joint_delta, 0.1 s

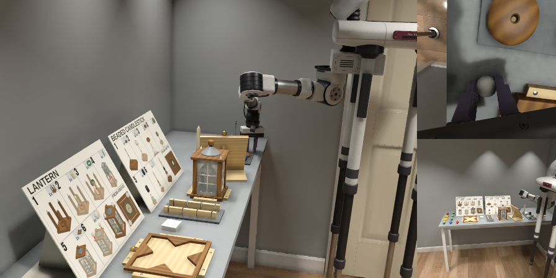R joints -36 99 115 128 99 65 156, 573 -140 15, 0 0 -100, 93 37 0, 26. Torso joints 675. Base. Camera 332 1921 672, 21 -94 -28, -97 -23 3

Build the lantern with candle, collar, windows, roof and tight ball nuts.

R484530456516453517473492 B500500500
